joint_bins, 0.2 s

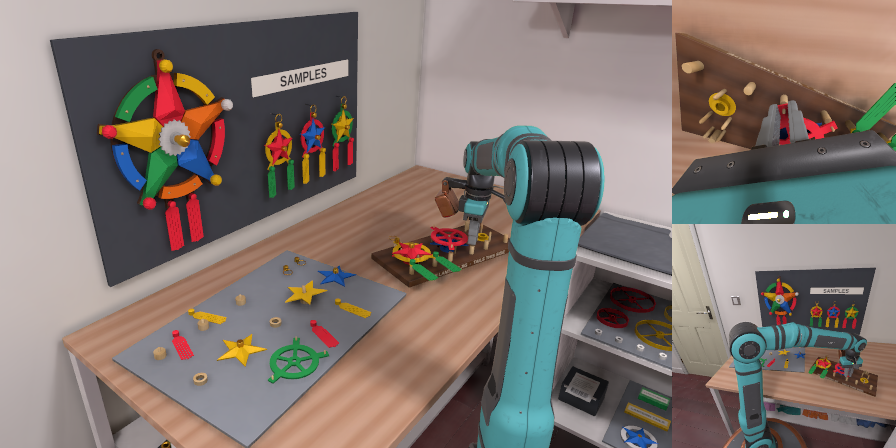R joints 73 -1 110 0 70 -72, 232 -546 67, 0 0 -100, 2 100 0, 13. Camera 85 719 708, 36 -82 -44, -92 -39 -1

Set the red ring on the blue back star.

128 128 129 128 126 128 21
